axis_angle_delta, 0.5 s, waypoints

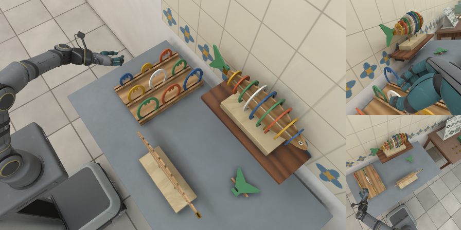R 616 150 294, 83 22 -52, 25 -97 -1, 21, tips 13 22 104, 18 57 105, 3 56 105. Base. Camera 396 -542 1145, 25 35 -90, 80 -59 -1

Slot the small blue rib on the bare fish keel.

position: -3.4 4.2 -17.5; rotation: -0.14 0.86 -0.49 29.6; gripper: 2.2; thumb: 0.0 0.0 0.0; index: 0.0 0.0 0.0; middle: 0.0 0.0 0.0
base: 0.0 0.0 0.0
